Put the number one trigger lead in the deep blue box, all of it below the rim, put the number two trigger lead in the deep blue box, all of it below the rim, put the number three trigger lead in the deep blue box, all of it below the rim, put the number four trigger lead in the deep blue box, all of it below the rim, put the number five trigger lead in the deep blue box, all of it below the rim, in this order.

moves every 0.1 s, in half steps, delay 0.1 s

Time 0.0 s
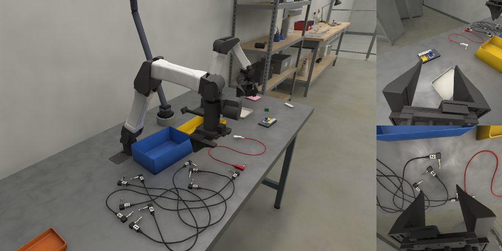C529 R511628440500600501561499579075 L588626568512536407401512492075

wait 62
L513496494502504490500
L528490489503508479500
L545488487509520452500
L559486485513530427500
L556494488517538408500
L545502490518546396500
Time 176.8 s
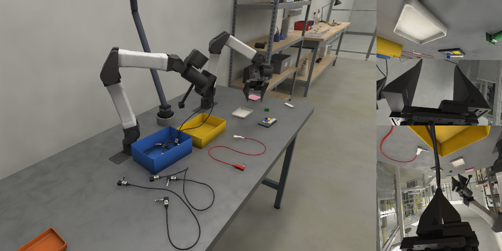C529 R528606503571560537454499589002 L594637566494566425600501493075

hold
hold
hold
hold
hold
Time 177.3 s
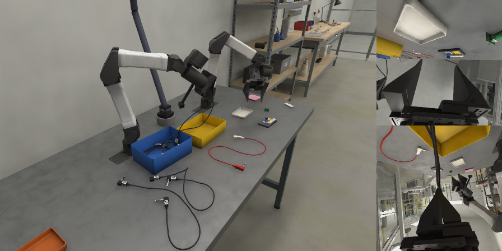C529 R528606503571560537454499589002 L594637566494566425600501493075

hold
hold
hold
hold
hold
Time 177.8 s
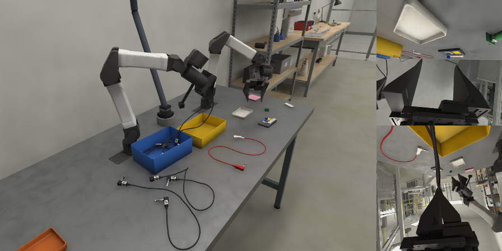C529 R528606503571560537454499589002 L594637566494566425600501493075

hold
hold
hold
hold
hold
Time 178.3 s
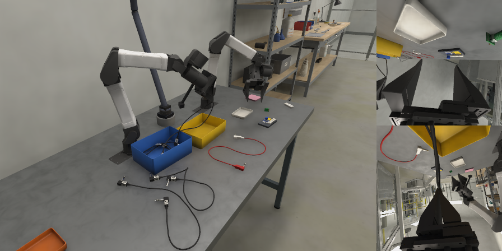C529 R528606503571560537454499589002 L594637566494566425600501493075

hold
R484482512499486499500
R449480521494472502500
R402480528490456509500
R358480527483444517500
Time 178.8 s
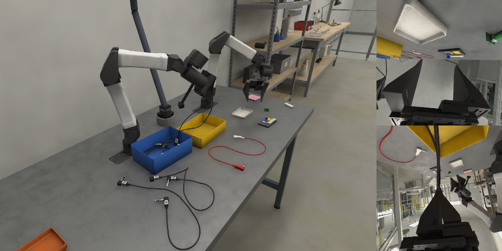C529 R526606504569561540450500587002 L594637566494566425600501493075

R326484515476434524500
R315498490468430531500
R316520449461432537500
R323540414454438541500
R332566392448444544500
